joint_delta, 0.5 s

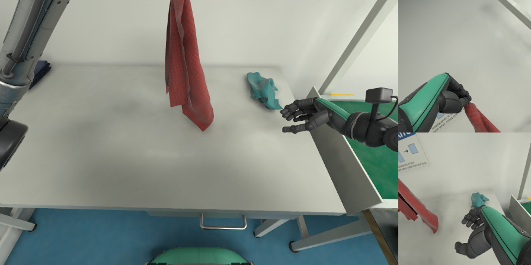R joints -19 57 16 126 72 -39 47, 452 -240 951, 18 74 -65, 97 -23 2, 44, tips 15 17 124, 21 77 126, 4 77 125, -13 78 122, -28 80 109. L joints 69 29 -40 118 15 -70 43, 577 35 1261, 75 -21 -63, -60 19 -78, 0, tips 14 -47 123, 22 -48 125, 3 -51 126, -12 -47 122, -28 -49 110. Torso joints 267. Base. Head 0 46. Camera 123 0 1314, 62 0 -78, 0 -100 0

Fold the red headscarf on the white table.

R482308453544320599614501t500500500i500500500m500500500r500500500l500500500 L554431468460411422530500t506472485i497516492m501511494r500499500l500499500 B500500500 E500500
